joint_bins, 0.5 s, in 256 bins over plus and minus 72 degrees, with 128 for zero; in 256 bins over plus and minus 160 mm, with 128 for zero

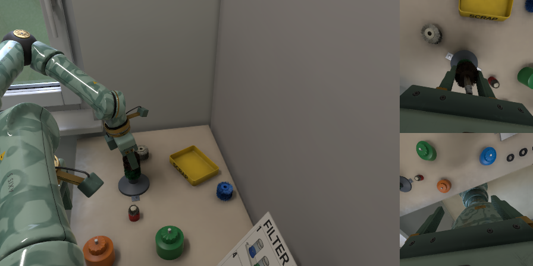R joints 113 3 -80 113 -109 114 -106, 281 47 301, 0 0 -100, 0 -100 0, 110. L joints 28 96 -40 127 94 -76 85, 358 436 111, 18 6 -98, 42 -91 2, 44. Torso joints 333. Base. Camera 478 -309 786, 9 79 -61, 100 -8 5

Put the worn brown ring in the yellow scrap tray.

128 128 128 128 128 128 128 255 131 133 135 131 140 120 134 79 128 128 128 128
